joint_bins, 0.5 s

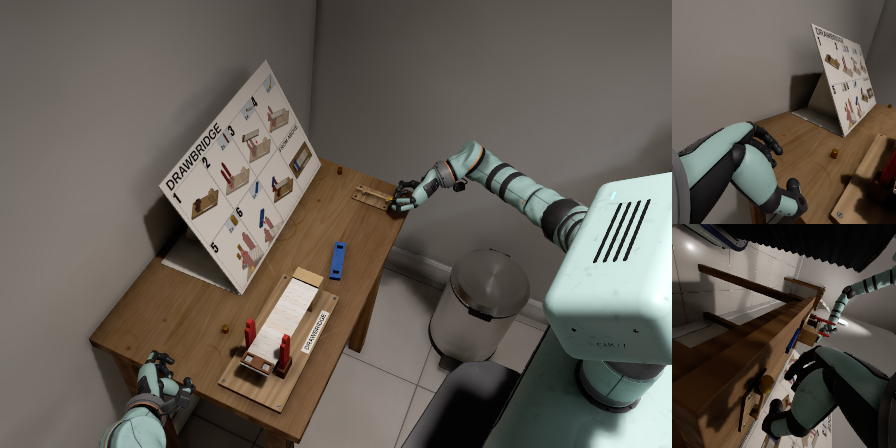R joints 19 49 -2 50 -86 87 -16, 501 -459 834, 85 20 -49, -23 97 0, 18, tips 14 18 90, 14 61 92, 5 37 62. L joints 32 32 -20 73 97 -56 21, 560 156 860, -12 -73 -67, -99 17 -1, 22, tips 13 -15 91, 13 -63 92, 5 -37 62. Torso joints 290. Base. Camera 145 404 1842, 31 -55 -78, -81 -58 8

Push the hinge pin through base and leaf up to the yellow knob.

132 129 124 127 123 124 142 57 128 128 128 128 128 128 128 128 128 128 128 128 128 128 128 128 72 128 128 128 128 128 128 128 128 128 128 128 128 128
